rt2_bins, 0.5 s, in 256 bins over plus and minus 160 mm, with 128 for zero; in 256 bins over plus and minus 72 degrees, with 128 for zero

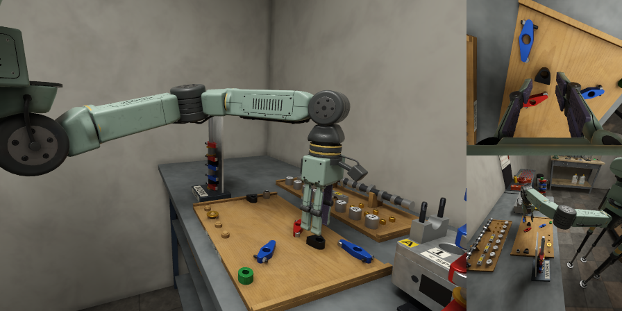R 646 -389 74, -1 1 -100, -99 15 1, 43. Base. Camera 138 -583 327, 73 65 -21, 66 -75 0

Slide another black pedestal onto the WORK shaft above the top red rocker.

0 128 123 113 128 128 130 163 128 128 128
